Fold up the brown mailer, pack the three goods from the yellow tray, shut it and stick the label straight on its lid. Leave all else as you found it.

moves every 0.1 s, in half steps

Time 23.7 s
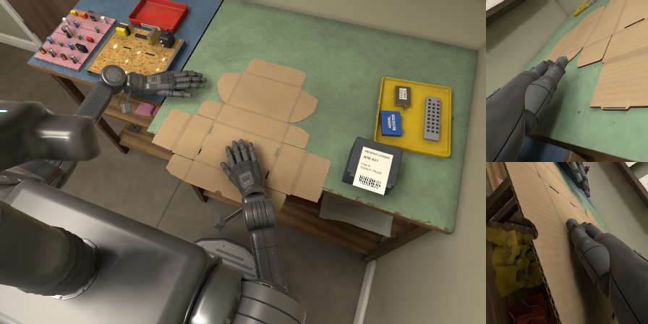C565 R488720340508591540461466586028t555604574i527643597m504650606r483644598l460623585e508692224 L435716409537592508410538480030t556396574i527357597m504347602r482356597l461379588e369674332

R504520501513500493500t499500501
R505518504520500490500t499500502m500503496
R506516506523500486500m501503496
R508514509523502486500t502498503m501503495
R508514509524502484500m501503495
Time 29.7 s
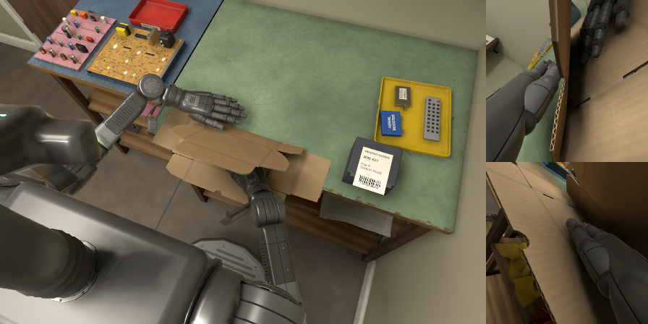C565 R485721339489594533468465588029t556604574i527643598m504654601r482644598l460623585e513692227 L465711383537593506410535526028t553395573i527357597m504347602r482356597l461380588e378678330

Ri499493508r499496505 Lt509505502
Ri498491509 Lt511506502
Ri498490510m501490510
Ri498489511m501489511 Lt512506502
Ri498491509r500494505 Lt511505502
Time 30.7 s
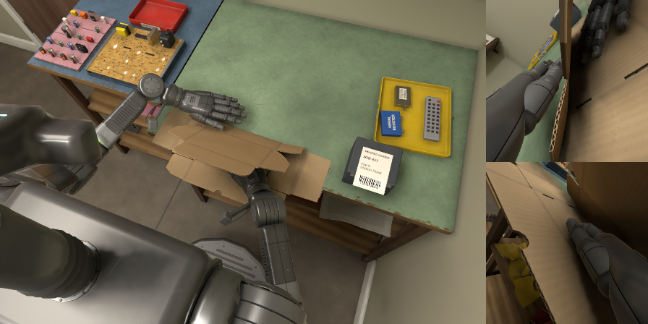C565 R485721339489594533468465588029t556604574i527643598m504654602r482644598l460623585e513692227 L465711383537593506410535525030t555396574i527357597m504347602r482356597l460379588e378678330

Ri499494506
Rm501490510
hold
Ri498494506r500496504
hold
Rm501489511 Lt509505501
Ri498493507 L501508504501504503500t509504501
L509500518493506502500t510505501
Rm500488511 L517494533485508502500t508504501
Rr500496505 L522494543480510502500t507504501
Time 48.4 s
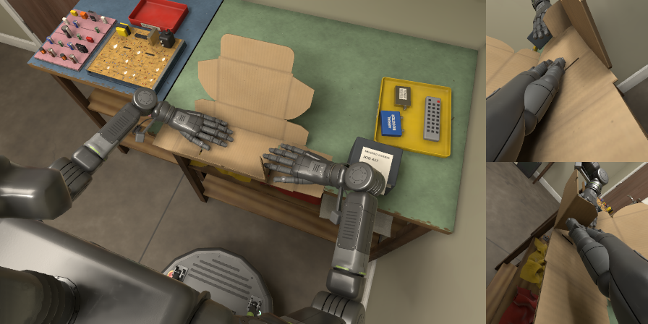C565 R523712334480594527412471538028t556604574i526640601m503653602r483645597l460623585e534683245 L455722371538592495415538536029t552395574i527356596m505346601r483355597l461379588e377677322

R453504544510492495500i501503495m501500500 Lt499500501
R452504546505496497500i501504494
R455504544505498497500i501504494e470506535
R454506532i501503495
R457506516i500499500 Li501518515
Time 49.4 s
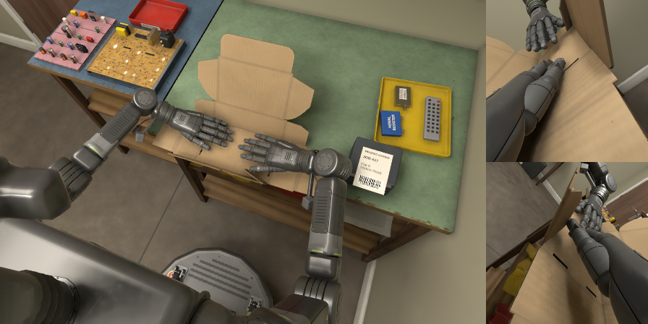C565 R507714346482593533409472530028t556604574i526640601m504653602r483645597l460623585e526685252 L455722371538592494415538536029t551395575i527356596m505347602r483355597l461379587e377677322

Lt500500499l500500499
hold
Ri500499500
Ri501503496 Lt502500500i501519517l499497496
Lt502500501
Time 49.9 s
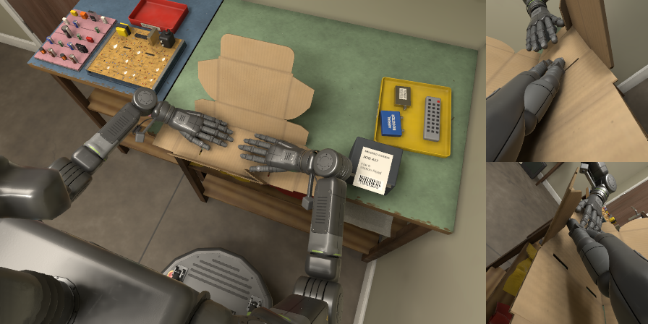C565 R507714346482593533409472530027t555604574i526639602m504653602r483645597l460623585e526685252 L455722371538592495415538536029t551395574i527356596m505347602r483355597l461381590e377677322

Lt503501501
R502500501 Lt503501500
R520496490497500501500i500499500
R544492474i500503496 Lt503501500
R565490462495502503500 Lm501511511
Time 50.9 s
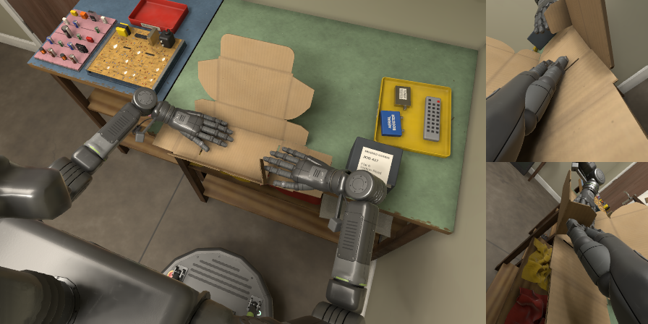C565 R524709328481595526416471545029t555603574i526641600m504653602r483645597l460623585e534684236 L455722371538592494415538536030t557396574i527357597m504347602r483355597l460379588e377677322

R524480436485526508500t499501500i501503496 Lt500500501
R512490470492512504500t500501500
Lt502501500
Ri500503496 Lt501501500i502519516
R499502504i500499500 Lm503510510
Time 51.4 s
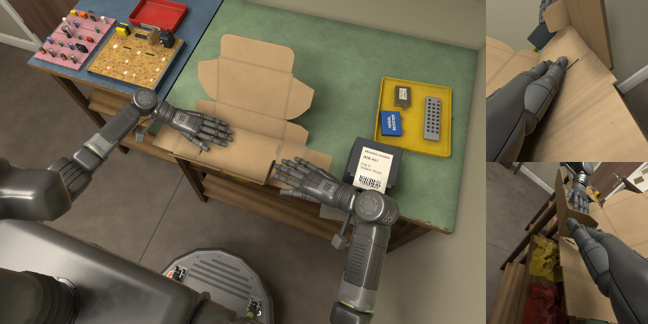C565 R527707319480595522423471557028t556604574i527641600m504653602r483645597l460623585e534684228 L455722371538592494415538536030t556396574i526357597m504347602r483355597l460379588e377677322

Rt501500500i500503496
Rt500500501 L490534497
L484546497507502523500t499500501
Rt499500500 L478558495509502530500
Ri500499500 L478558495509502530500t499500501
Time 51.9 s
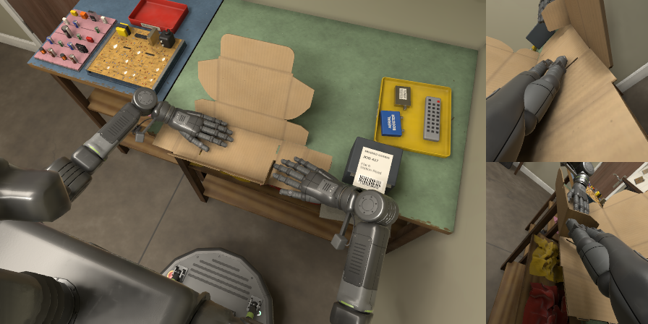C565 R527707319480595522423471557028t555604575i526641600m504653602r483645597l460623585e534684228 L455722371537593495414537536031t556396573i526355595m504345601r483355597l460379588e377677323

Ri500503497 L481556494i502522519r500501501
hold
Lt500502504i503523521m504514515r500503503
Ri500500499 Lm504515515r500503504l500498497
R507496504493510496500i500500499 Li504524521m504515516
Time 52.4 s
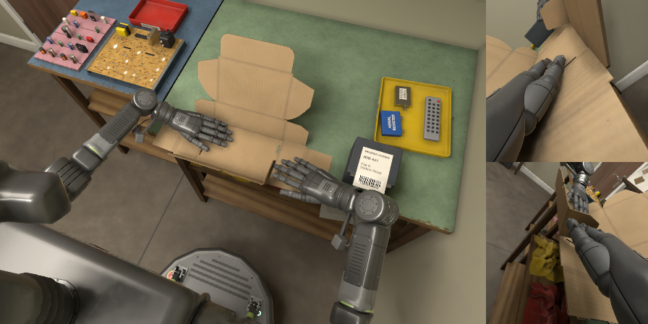C565 R527707319480595522423471556029t555604574i526642599m504653602r483645597l460623585e534684228 L454723371536593495414536536031t554394572i525353593m503343598r482353595l460379587e377677323

R522488505482526490500i500500499 Lt500503505i504525522m505516516r501504504l500498496
R534482506475542486500i501503496 Lt501503505i504526522m505517517l500498496
R537480510472548483500 Lt500503506i504526523r501504505l500498496
R539484516474544483500 Lt502504506i504527523m505518518l500500499
R545488525481534488500 Li504527523m505519518
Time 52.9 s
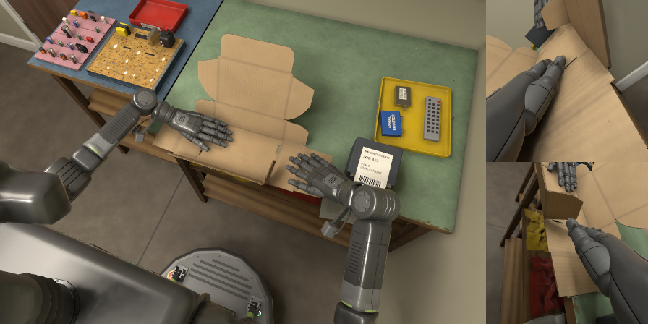C565 R535704320495600508441490580028t556604574i527640601m504653602r483645597l460623585e537682228 L455722371536593495414536536031t555395573i526354594m504344599r482354596l461379587e377677323

R552496533487520494500i500503496 Li504528523l500501500
R561504538 Lt502505506i504528523m505519518r500504504l499497496
R562506555 Lm504520518r500504504
R554504580501500498500e513482579 Lt501505506r500503503l499496495
R545500602 Lt500504506i504528522m504520518r500503504l499497496
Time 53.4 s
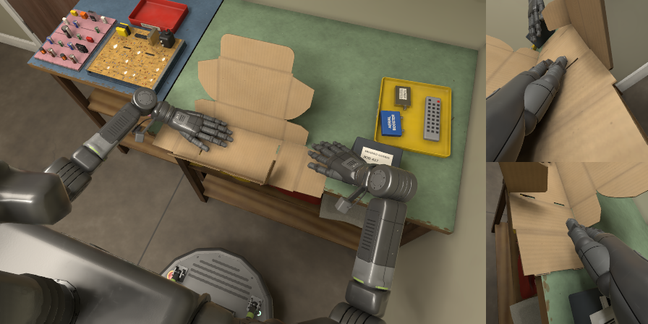C565 R548704330498600503449496586028t556604574i526640601m504653602r483645597l460623585e542678240 L455722371537593495414536536031t556396574i527355595m504346601r483355598l461379588e377677323

R540500611499500497500 Lt501504506r500503503l499498497
R540498611 Lt500503506m504520518l500501500
R540498611 Lt499503506r500502502
R525498600501496498500 Lt500504506m504521518r499503503l500501500
R499498584501486498500 Li503528521l499496495
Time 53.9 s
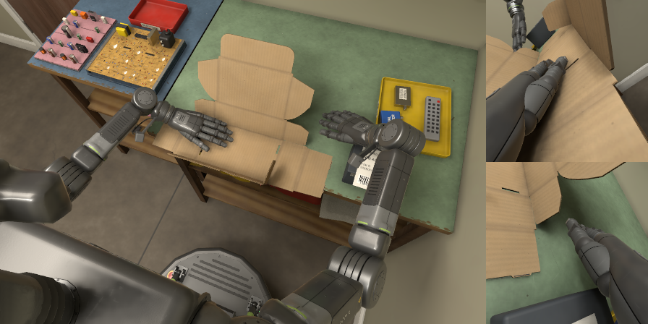C565 R558704354498600502448498585028t556604574i526641601m504653602r483645597l460623585e543668266 L455722371537593494414536536030t556396574i527356596m505346601r483356598l461381590e377677323

R473498559501478498500 Lr499502503
R464500535501474498500 Lr499502502l499496494
R465502499500478500500 Li503527521
R470502457500484500500 Lr499501501l500498497
R475502425500492500500i500499500 Lm503521518r499501501
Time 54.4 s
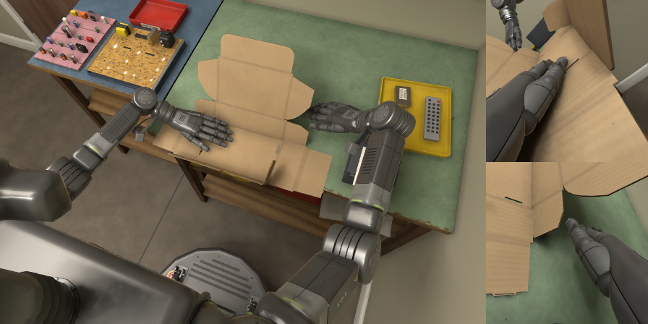C565 R551704359499600502434498575028t556604574i526641601m504653602r483645597l460623585e542665272 L455722371537593494414537536030t556397575i527356596m505346602r482356598l460379588e377677323

R477502413500494500500i500503496 Lt499503505
R470508423503490505500
R459518445508482509500i501505494 Lt500504505
R446528460510476514500i502504495 Lr500501501
R437530466510472516500i502504495 Lt501503505
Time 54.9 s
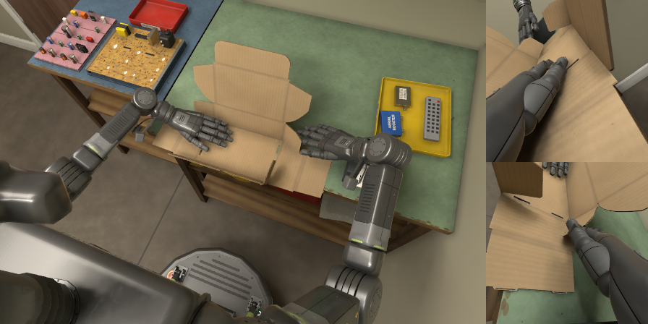C565 R543706342494600507427491567029t556604574i525641600m504653602r483645597l460623585e541675255 L455722371537593494414537536031t556397574i527356596m504346602r482356598l461379588e377677323

R429528465506468514500i502503495 Lt501503505
R422522473499466510500i503503495 Lt499503505i503526521
R435514486496474507500i503503495 Lt496502504
R461508496495486503500i500500499 Lt495501504r500501501
R489502503 Lt495501505
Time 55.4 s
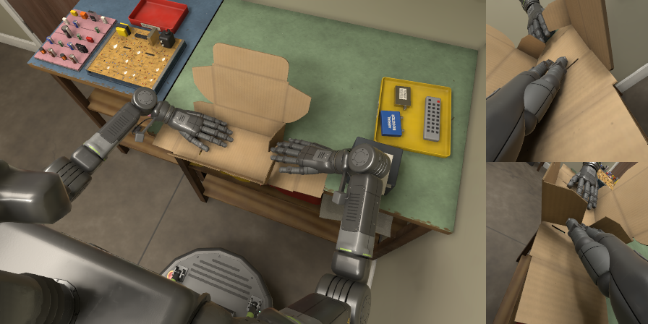C565 R528711336485599506415484550029t556604574i527642599m504653603r483645597l460623585e537679252 L455722371537593494414537536031t555396574i527356596m504346601r482356598l461379588e377677323

Ri500502498m501501499 Lt494501505i503527521
Ri501503496 Lm504522519
L499502504500500500500i504528521r500500501
Lt496502504
Ri500503496m500500499 Lt499501502i503525518r501500500
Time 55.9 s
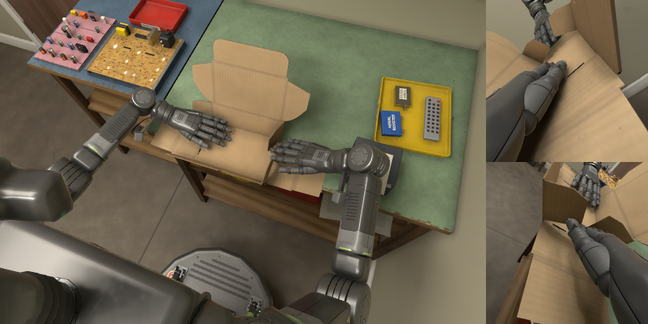C565 R528711336485599505415484550029t556604574i527641600m505654602r483645597l460623585e537679253 L456720371543590492416543534021t550397578i530366606m508356612r482355598l461379588e378677322

Ri500503496 Lt504499497i501519511m500514510r500500499
Lt503498496i500517510m500512508r500500499
Rm499500501 Lt504499496i500516510m499510507r500501500
Rm500499501 Li500514509m499508506r500497496
Rm500500501 Li500512508m498507505
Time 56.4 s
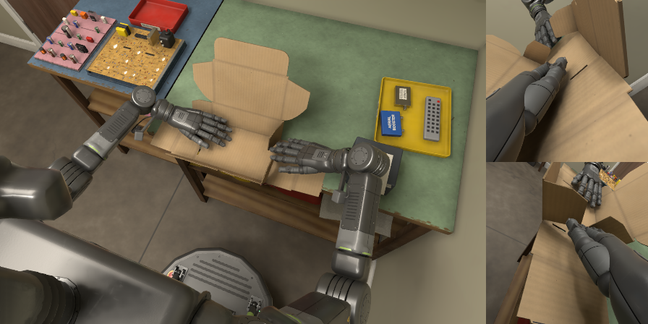C565 R528711336485599505415484550029t556604574i526641600m504654602r483645597l460623585e537679253 L456719371542591493416542535018t554396574i531368607m508358613r483360603l461379588e377677323

Li499511507m497505504
Rm500501499 Li499509507m497504503
Rm500499501 Li499508506m496503502
R497500501m500498501 Li498510508m497502502
R480502510500496500500m500500499 Li497509507m497502502
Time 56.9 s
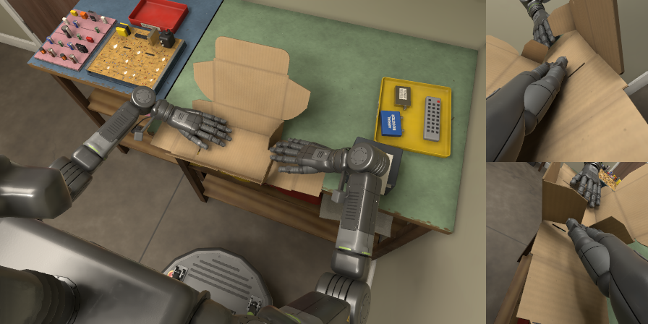C565 R528711336485599505415485550028t556604574i526641600m504652603r483645597l460623585e537679253 L455720371541591493416541536023t556396574i529364604m506354609r483358601l461379588e377677323

R455506522497490501500 Li497507506m497501501r500501500l500501500
R433510531495484503500 Li497506506m497501501r500497496
R428510536495482503500 Li498505505m497500500
R437510535496486501500 Li498504504m498499499r499495494l499496495
R454506532t499500500r499500500 Lm498499499
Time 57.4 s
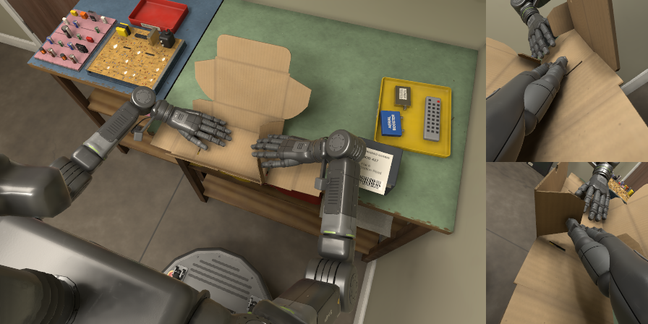C565 R514712343483599500410485541028t556604574i526641600m504653602r483645597l460623585e532678262 L455721371540591493416540536026t556396574i527360601m504351606r483358602l461381590e377677323

R474504521l500498502 L500510500i498505505m499498498
R490502512t501500500 Li498504504m499498498
Rt502500500 Lm500498498r500501500
Rl499501498 Li498504504m501498498r500497496
Rt499500500 Li499504504
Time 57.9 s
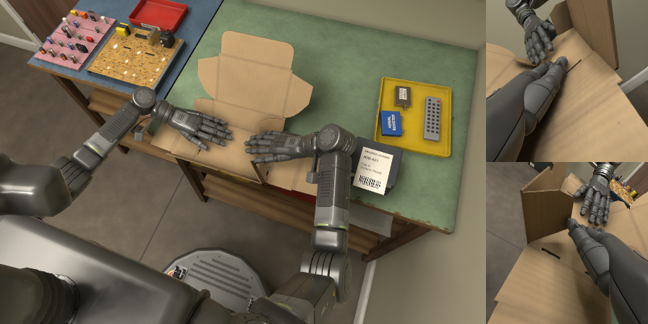C565 R511713346483599500410485541028t556604574i526641600m504653602r482645597l461622587e531678264 L455721371539592493415539536029t556396574i526358599m503347603r483359602l461379588e377677323

Rt500500501l499502497
Rt499500500 Li499503503m501500500r500497495
Rl500500499 Lr500497495
Rt500501500 Li499503503r500497494
Rt499501500l499501499
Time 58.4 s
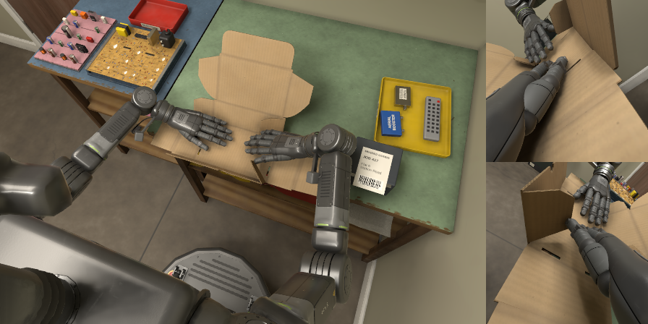C565 R511713346483599500410485541029t556604574i526641600m504653602r482645597l460623584e531678264 L455722371539592494415538536030t556396574i526357597m504346602r483356599l461379588e377677323

Rl499502498 Lr500499497
R501498498t498500500 Lr500499500
R526492485502504501500t498501500l500499501 Lr500502503
R560482469503508499500t500499500l500499501 Lr500501502
R585476464505514497500t502500500
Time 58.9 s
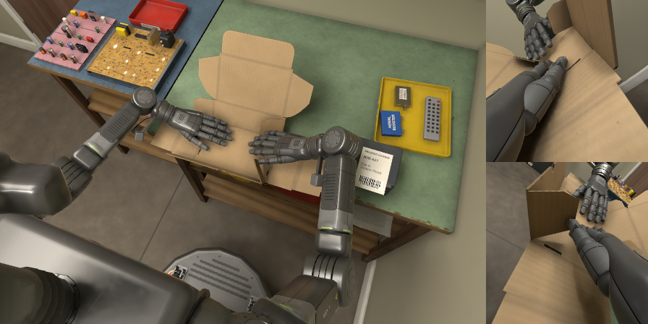C565 R514713344483599501411484542028t554605574i526641600m504653602r482645597l460624583e533678261 L455722372539592494415538536030t556396574i526357597m504346602r483356598l461379588e377677323

R582472471505520497500l500499502 Li500504504m500501500
R574474479507524498500 Lm500499498
R568472484508526496500 Lm500500499
R540462466504538495500 Lm500500501
R502444440501554496500e490528405
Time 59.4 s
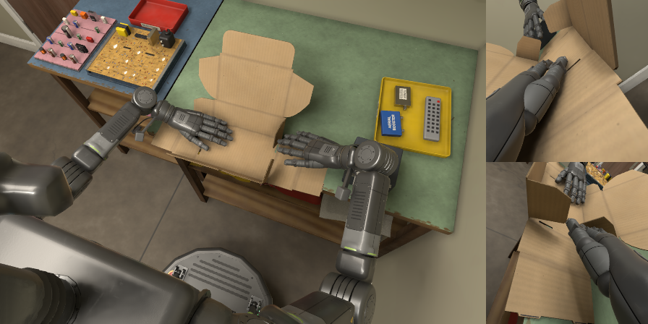C565 R533705338487599509421484559028t556604574i526641600m504653602r482645597l460623585e540678250 L455722372538592494415538536030t556396574i526356596m504346600r483355597l461379588e377677323

R466430420499564497500e472538388
R450422419500568500500e460534399 Li500504505
R440420431498568499500e456528427 Lm500503503
R436422442498568499500e451526455 Lm500504503
R449440461498550499500 Lm500502502l500501500
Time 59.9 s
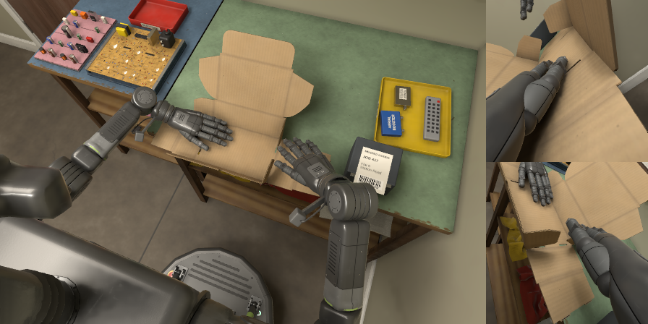C565 R522688321495599513463486592028t556604574i526641600m504653602r482645597l460623585e530686229 L455722371538592494415538536030t556396574i526357597m504347602r483355597l461379588e377677323

R474468481500526500500 Li501504504m501500499
hold
Ll499496495
R500500500 Li501504504m500501501
Rt501499500i500502497 Lm500500501
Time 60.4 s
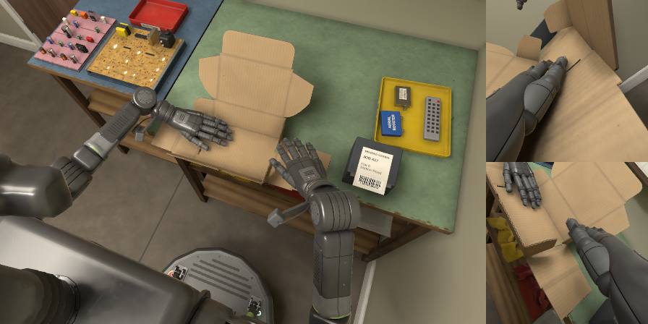C565 R519684319497599514474486596028t556604574i526641600m504653602r482645597l460623585e528687229 L455722371538592494415538536030t556396574i526357597m505347601r483355597l461380589e377677323

Rt514488507i499496504m500497504r501499501
Rt523462524i497484514m500485513r502492508l501498502 Lm500501501
Rt509433541i496477518m500471520r503479517l504494507 Li501504505m500501501
Rt471413544i497478515m500463518r504473519l508488512
Rt445421528i498482509m500470510r503473515l510485513
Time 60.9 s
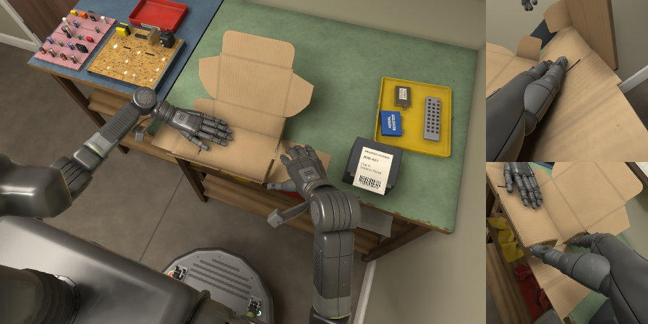C565 R519684318497599514474486596065t569541615i522617619m504625621r485626613l464617592e528687229 L455722371538592494415538536030t556396574i527357597m505346601r483355597l461379588e377677323

Rt453449509i499489505m500482504r502482508l507491508
Rt471474498r501490504 Li502504504
Rt488489497l501498502
Rt492496498l501497502
Rt496504501i500496501m500495500r500495500l501495504 L499500497m499501501
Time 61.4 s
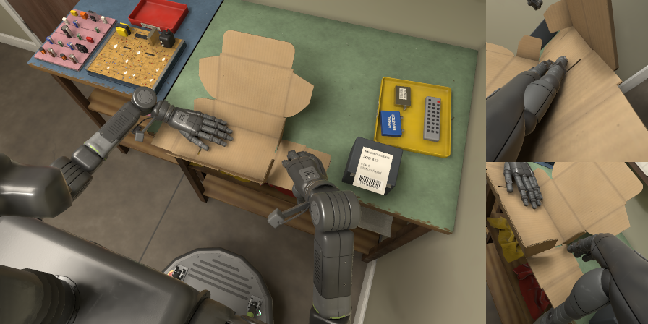C565 R519684318497599514474486596096t518488623i521606624m504607625r487607622l471607601e528687229 L455722371538592494415538536030t556396574i527357597m505346602r483355597l461379588e377677323

Rt498511501i500491501m500490500r500490500l501492505 L497486495
Rt500516501i500488501m500488500r500489500l501491505 L487476496
Rt500512500i500487500m499488500r500489500l501491504 L456478507
Rt500501500i500499500m499499500r500494500 L426488521i499498498m501499500
Rt500509500i500494500m500496500r500493500l500494502 L409496530i499497497
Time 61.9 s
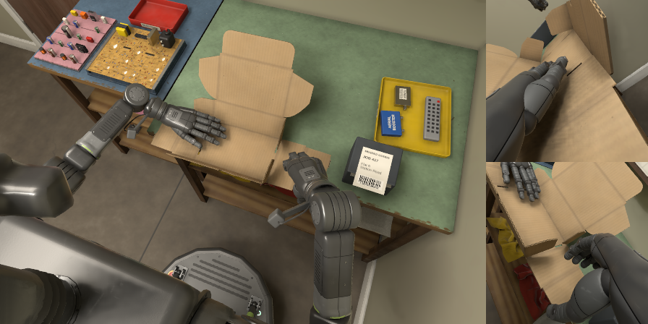C565 R519684318497599514474486596074t515503624i521591625m504593625r487592622l472594607e528687229 L448718373537593494414537536028t556396574i528360600m504347602r483355597l461379588e372676322

Rt500503500i500496500m500497500r500498500 L405496522497494501500i499497497
Ri500496500m500495500r500497500 L401492502496474505500i499498498
R491496510497504501500t500501500i500499500m500499500 L398488476493454508500
R464490541494512500500t500511500i500495500m500497500 L399482454493442510500
R437484574492520499500t500499500i499500500m500499500 L402476440493438508500e367480383
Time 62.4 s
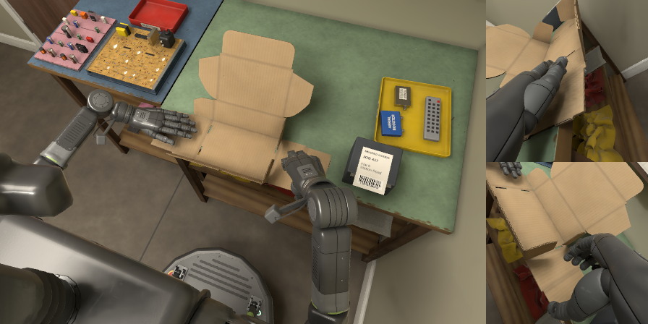C565 R517684321497599512477487596063t515510625i521587625m504589625r487588622l472590609e527687233 L425717372534594500407533512030t556396574i527356597m505346602r483355597l461379588e352675311

R421482597490526499500i500501500m500498500 L408472431493440508500e373462378
R420484601488528498500i500502500e465488632 L417472424493448508500e389450381
R421492599488526498500e489470620 L428478408
R430510595490526497500e510460600 L436486392499494504500l500501500
R446544584492522498500e511468564 L438490384499508502500
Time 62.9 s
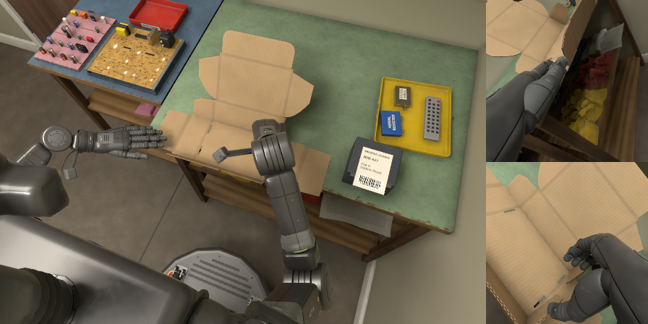C565 R499682344500600503498497600066t515507625i521587626m504588625r487588622l472590609e522683262 L405711353528596507406528480030t556396574i527356597m505346602r483355597l461379588e327664283

R464578566496516499500e512482529 L453492391500512500500
R484606543e506502489 L492496418500514500500l499496495
R500612525e501514471 L536500446
R507588511501500503500 L556500467497494501500
R506560502499500502500 L557500474497480501500
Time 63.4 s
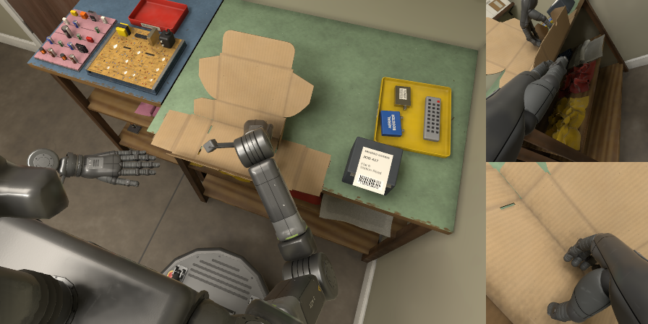C565 R494703354501600500505499600066t515506625i521587626m504588625r487588622l472590609e523683263 L404710335528596505405528485030t556396574i527356597m505346602r483355597l461380589e323659271

R503534497497500501500 L552500474500472500500
R502526494494500500500 L553500473501470498500
R501530492491500501500 L553500473501470498500
R501536490489500501500 L551498478500472500500
L532498491
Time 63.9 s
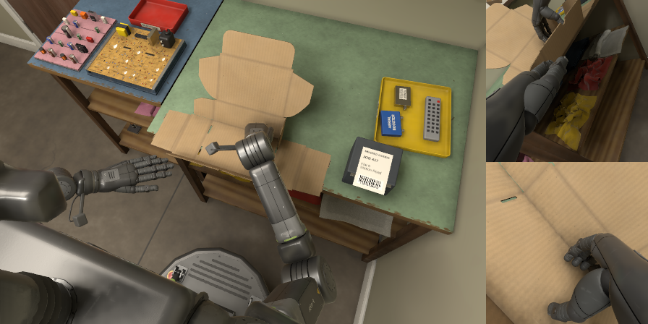C565 R494705354500600500505500600066t515507624i521588625m504588625r487588622l472590609e523683262 L416710328526596512411528463030t556396574i527356597m505346602r483355597l461379588e330667260

hold
Rm501499501 L503500503500500500500
hold
L501500503
L504500528500510500500
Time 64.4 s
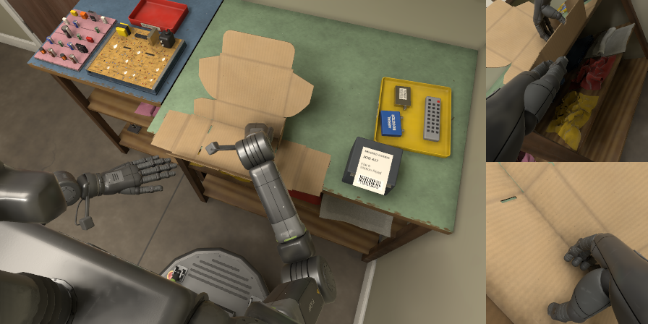C565 R494705354500600500505500600066t515506624i521588625m504588625r487588622l472590609e523683262 L418710328526596512413528461030t556396574i527356597m505346602r483355597l461379588e332669259

Rm501499502 L505500564500522500500e487500594
Ri501499501 L504500587500530500500e489498622
Rt501499500i501498501 L501500584499530502500e497496610
Rm501499502 L500500573499528502500
R502538488 L501500570500526500500
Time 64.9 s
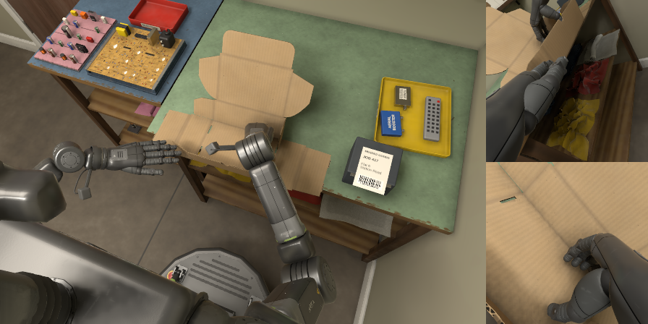C565 R494705354501600501505499600066t515506624i521587626m504587625r487588622l472590609e523683262 L418711344527596507406528480030t556396574i527356597m505346602r484355598l461379588e331668282

L518502571503534499500r498500499
L540506573508548501500
Rt501500500 L557506566512550502500m500503502r498499499
L562504557513540500500m499503503
Ri500500499 L560504550513530500500m499501500r500500501
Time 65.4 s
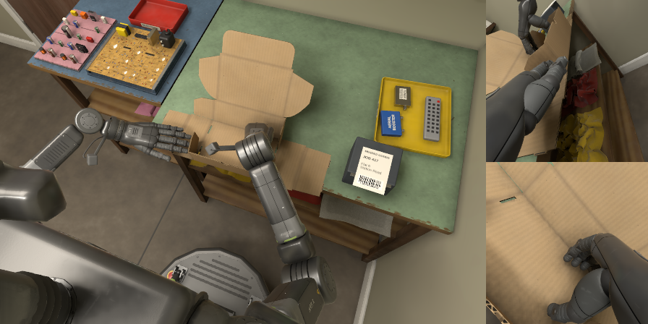C565 R494705355501600501506499600066t515505624i521587626m504587625r487588622l472590609e523683262 L425712358529596504405528512029t556396574i527356597m505349604r482355597l460379588e343672304

Rt501501500 L561504546513526498500m499497496
L562504536515524498500m499496495
Rm501500502 L565506519518522497500i500499499
L567506507516516497500m500499500
Rt501502501i500500501 L568506503511510497500i501500499
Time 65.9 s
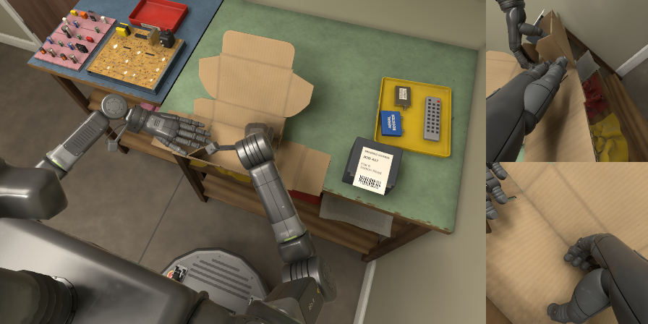C565 R494705355501600500505500600067t515505624i521587625m504587625r487588622l472590609e523683262 L439713366532594509410527534030t556396574i526356597m504346601r482355598l460379588e357675314

L566506504507504498500i501501500l500501500
L566506504504502499500m501500500
L558506497t502501500m500499498
Rm500500502 L547506485502500501500t503501500m500499498l499496495
L528504484m500501501
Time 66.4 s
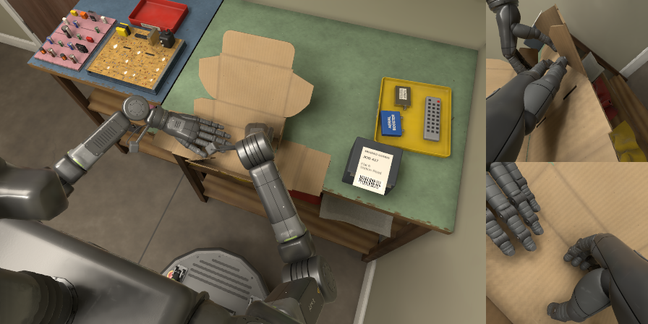C565 R494705354501600500505500600066t515506625i521587625m504587625r487588622l472590609e523683262 L455714365534593512412527539031t556397574i527357597m504345600r482355598l461381590e366678316

Lt503501500
Rt501501500
Ri500499500m500499501 Lt501500500
Rt500505500i500497500m500498500
Lt498499501
